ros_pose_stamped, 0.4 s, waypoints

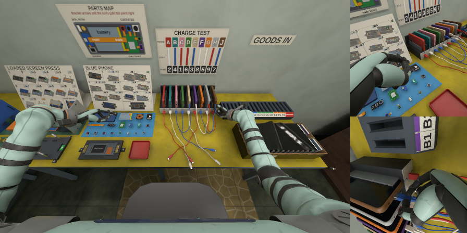R 611 -254 888, 78 62 7, 7 2 -100, 3, tips 14 29 90, 16 49 92, 6 38 52. L 395 300 1010, -12 -56 -82, -98 20 0, 0, tips 28 -66 79, 24 -92 102, 5 -34 54. Base. Head 0 49. Camera 98 1 1441, 62 0 -79, 0 -100 0
right_pose: {position: {x: 0.6106, y: -0.2541, z: 0.8877}, orientation: {x: -0.618, y: 0.290, z: -0.326, w: 0.654}}
right_gripper: {position: 0.0026}
right_thumb: {thumb_x: 0.0141, thumb_y: 0.0286, thumb_z: 0.0903}
right_index: {index_x: 0.0159, index_y: 0.0491, index_z: 0.0922}
right_middle: {middle_x: 0.0056, middle_y: 0.0384, middle_z: 0.0520}
left_pose: {position: {x: 0.3951, y: 0.2999, z: 1.0102}, orientation: {x: 0.605, y: -0.736, z: 0.190, w: 0.235}}
left_gripper: {position: 0.0000}
left_thumb: {thumb_x: 0.0278, thumb_y: -0.0656, thumb_z: 0.0790}
left_index: {index_x: 0.0241, index_y: -0.0924, index_z: 0.1020}
left_middle: {middle_x: 0.0047, middle_y: -0.0337, middle_z: 0.0538}
base: {forward: 0.0000, left: 0.0000, turn_left: 0.000}
head: {pan: -0.003, tilt: 0.850}

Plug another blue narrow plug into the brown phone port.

right_pose: {position: {x: 0.6119, y: -0.2545, z: 0.8854}, orientation: {x: -0.636, y: 0.296, z: -0.289, w: 0.651}}
right_gripper: {position: 0.0000}
right_thumb: {thumb_x: 0.0172, thumb_y: 0.0408, thumb_z: 0.0841}
right_index: {index_x: 0.0175, index_y: 0.0377, index_z: 0.0853}
right_middle: {middle_x: 0.0057, middle_y: 0.0384, middle_z: 0.0530}
left_pose: {position: {x: 0.3955, y: 0.2998, z: 1.0101}, orientation: {x: 0.605, y: -0.736, z: 0.190, w: 0.235}}
left_index: {index_x: 0.0241, index_y: -0.0920, index_z: 0.1024}
left_middle: {middle_x: 0.0047, middle_y: -0.0342, middle_z: 0.0535}
base: {forward: 0.0000, left: -0.0002, turn_left: 0.000}
